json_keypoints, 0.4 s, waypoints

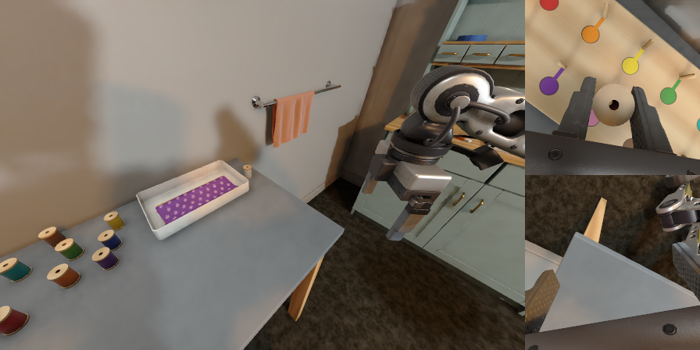R 330 -275 162, 0 0 -100, -97 23 0, 108. L 217 674 88, 22 45 -87, 90 -44 0, 32. Base. Camera 126 -12 422, 79 -11 -60, -14 -99 0
{"right": {"points": [330.6, -274.7, 282.3, 392.5, -289.2, 162.1, 267.9, -260.4, 162.5]}, "left": {"points": [190.6, 620.2, 191.7, 240.3, 662.7, 87.8, 193.5, 685.6, 87.8]}, "base": [0.0, 0.0, 0.000]}

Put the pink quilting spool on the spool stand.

{"right": {"points": [330.6, -274.8, 282.2, 392.4, -289.3, 162.0, 267.9, -260.4, 162.4]}, "left": {"points": [191.4, 622.0, 188.6, 239.4, 665.4, 84.7, 196.0, 686.7, 84.8]}}
